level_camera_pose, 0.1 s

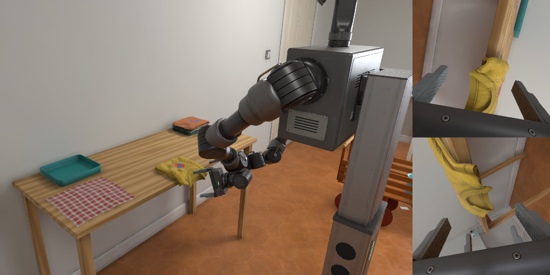R 59 676 1288, -95 31 -6, 31 93 -19, 101. L -12 684 1192, -86 36 36, -29 -93 22, 101. Base. Camera 692, 1 36 93, 100 -3 0
R515669572405531494531593481101 L497671548414536536471407522101 B500500500

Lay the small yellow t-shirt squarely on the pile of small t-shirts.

R514670573403523493524596485101 L496671549410527534477404518101
